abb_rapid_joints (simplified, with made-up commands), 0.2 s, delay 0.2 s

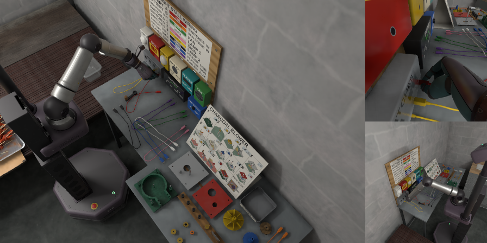R joints -23 67 -2 76 112 -53 3, 677 74 53, 60 -7 -80, -12 -99 0, 0, tips 14 38 123, 16 58 126, 7 45 62, -10 43 56, -22 42 50. Torso joints 753. Base. Camera 27 -1000 1634, 32 39 -87, 79 -61 1
MoveAbsJ [-23.3,66.7,-1.6,75.7,112.1,-53.5,3.5], v10, fine, tool0;
g_MoveTo 0.0;
Set_thumb [14.1,38.2,123.3];
Set_index [15.6,58.2,126.1];
Set_middle [6.5,45.1,62.3];
Set_ring [-10.0,43.2,55.8];
Set_little [-21.9,41.6,50.4];
Set_torso [752.8];
Set_base [0.0,0.0,0.0];

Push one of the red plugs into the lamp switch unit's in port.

MoveAbsJ [-24.3,64.3,-3.7,81.6,106.8,-48.3,7.3], v150, fine, tool0;
g_MoveTo 4.4;
Set_thumb [13.9,33.4,123.6];
Set_index [15.0,62.7,126.4];
Set_middle [6.5,45.0,62.5];
Set_ring [-10.2,42.9,55.3];
Set_little [-21.2,40.8,51.0];
